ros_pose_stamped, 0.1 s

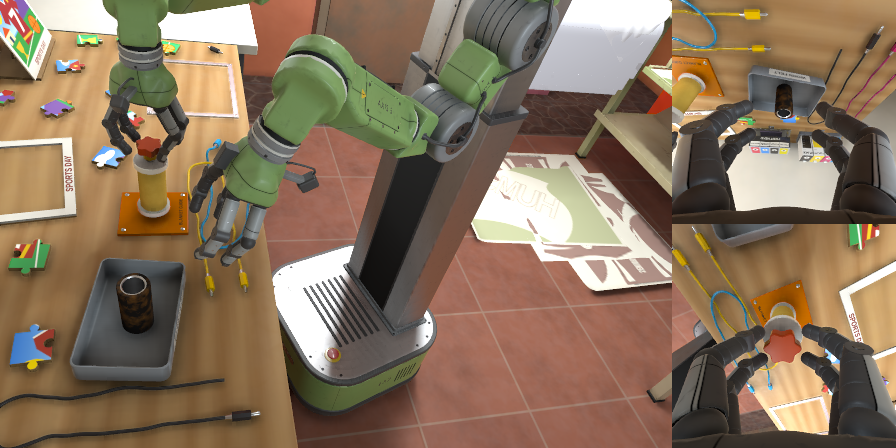R 564 -19 160, 0 0 -100, 80 -60 0, 40, tips 18 -28 147, 18 28 147, -18 28 147, -18 -28 147. L 550 229 194, 41 -11 -91, 26 97 0, 69, tips 19 43 146, 18 -42 146, -18 -42 146, -18 43 146. Base. Camera 738 692 706, -47 -55 -68, -85 50 18
right_pose: {position: {x: 0.5637, y: -0.0191, z: 0.1600}, orientation: {x: 0.896, y: 0.445, z: -0.001, w: 0.001}}
right_gripper: {position: 0.0400}
right_thumb: {thumb_x: 0.0181, thumb_y: -0.0281, thumb_z: 0.1470}
right_index: {index_x: 0.0184, index_y: 0.0279, index_z: 0.1468}
right_middle: {middle_x: -0.0184, middle_y: 0.0283, middle_z: 0.1466}
right_ring: {ring_x: -0.0184, ring_y: -0.0281, ring_z: 0.1468}
left_pose: {position: {x: 0.5504, y: 0.2292, z: 0.1937}, orientation: {x: 0.129, y: 0.968, z: -0.027, w: 0.215}}
left_gripper: {position: 0.0689}
left_thumb: {thumb_x: 0.0185, thumb_y: 0.0428, thumb_z: 0.1465}
left_index: {index_x: 0.0184, index_y: -0.0421, index_z: 0.1460}
left_middle: {middle_x: -0.0184, middle_y: -0.0422, middle_z: 0.1461}
left_ring: {ring_x: -0.0184, ring_y: 0.0428, ring_z: 0.1460}
base: {forward: 0.0000, left: 0.0000, turn_left: 0.000}

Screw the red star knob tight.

right_pose: {position: {x: 0.5637, y: -0.0191, z: 0.1600}, orientation: {x: 0.897, y: 0.443, z: -0.001, w: 0.001}}
right_gripper: {position: 0.0310}
right_thumb: {thumb_x: 0.0181, thumb_y: -0.0216, thumb_z: 0.1470}
right_index: {index_x: 0.0184, index_y: 0.0219, index_z: 0.1468}
right_middle: {middle_x: -0.0184, middle_y: 0.0228, middle_z: 0.1467}
right_ring: {ring_x: -0.0184, ring_y: -0.0221, ring_z: 0.1468}
left_pose: {position: {x: 0.5503, y: 0.2292, z: 0.1938}, orientation: {x: 0.129, y: 0.968, z: -0.027, w: 0.215}}
left_gripper: {position: 0.0692}
left_thumb: {thumb_x: 0.0185, thumb_y: 0.0430, thumb_z: 0.1464}
left_index: {index_x: 0.0184, index_y: -0.0424, index_z: 0.1460}
left_middle: {middle_x: -0.0184, middle_y: -0.0425, middle_z: 0.1461}
left_ring: {ring_x: -0.0184, ring_y: 0.0431, ring_z: 0.1460}
base: {forward: 0.0000, left: 0.0002, turn_left: 0.000}
